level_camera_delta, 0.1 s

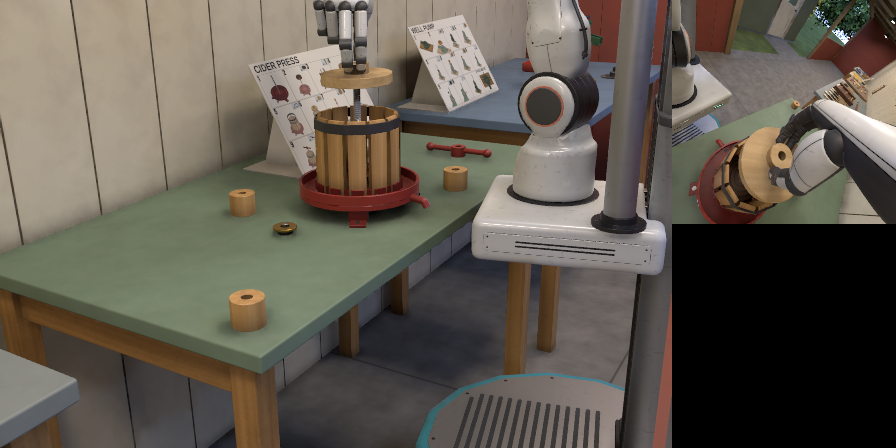R 34 235 1600, 0 100 0, -15 0 -99, 43, tips 21 33 176, 34 98 178, 9 98 178, -14 60 80, -31 59 72. Base. Camera 1302, -1 34 94, 100 3 0

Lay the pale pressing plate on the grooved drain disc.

R500505500500500500485t501517496i499491498m500491497r500500500l501500501 B500500500
